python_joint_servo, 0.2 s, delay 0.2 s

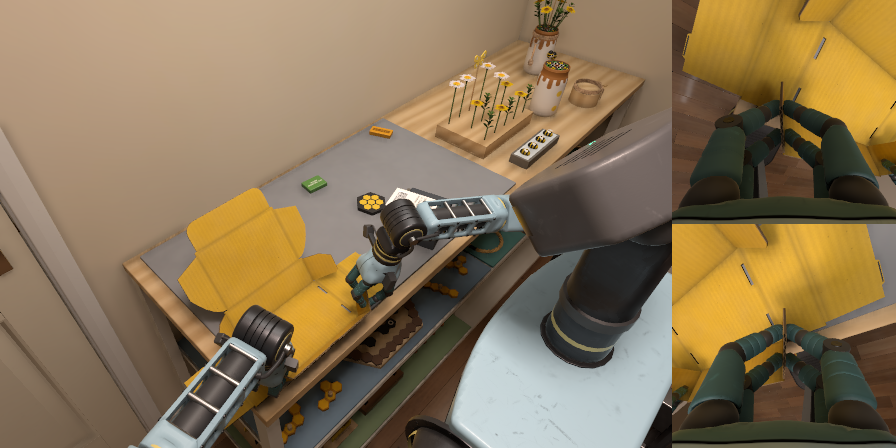R joints 45 47 -59 123 -126 87 1, 428 -122 63, 23 16 -96, -43 -87 -25, 0, tips 19 -5 129, 19 6 131, -19 6 130, -19 -7 130. L joints 76 53 -92 124 -115 70 11, 426 125 64, 23 -16 -96, 42 -87 25, 0, tips 19 4 130, 19 -8 130, -19 -6 131, -19 6 130. Torso joints 679. Base. Camera 40 360 846, 51 -52 -69, -72 -70 0
right.servo_j([0.778, 0.820, -1.033, 2.143, -2.191, 1.510, 0.024])
right.gripper.move(0.000)
right.move_thumb(0.019, -0.005, 0.129)
right.move_index(0.019, 0.006, 0.131)
right.move_middle(-0.019, 0.006, 0.130)
right.move_ring(-0.019, -0.007, 0.130)
left.servo_j([1.319, 0.928, -1.611, 2.157, -2.010, 1.226, 0.184])
left.gripper.move(0.000)
left.move_thumb(0.019, 0.004, 0.130)
left.move_index(0.019, -0.008, 0.130)
left.move_middle(-0.019, -0.006, 0.131)
left.move_ring(-0.019, 0.006, 0.130)
torso.move(0.679)
base.move(0.000, 0.000, 0.000)

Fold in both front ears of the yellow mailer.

right.servo_j([0.868, 0.744, -1.144, 2.168, -2.204, 1.653, -0.166])
right.move_thumb(0.018, 0.022, 0.110)
right.move_index(0.019, -0.035, 0.093)
right.move_middle(-0.019, -0.033, 0.096)
right.move_ring(-0.019, 0.034, 0.095)
left.servo_j([1.371, 0.827, -1.654, 2.178, -1.993, 1.360, -0.015])
left.move_thumb(0.019, -0.023, 0.111)
left.move_index(0.019, 0.032, 0.096)
left.move_middle(-0.019, 0.035, 0.094)
left.move_ring(-0.019, -0.034, 0.095)
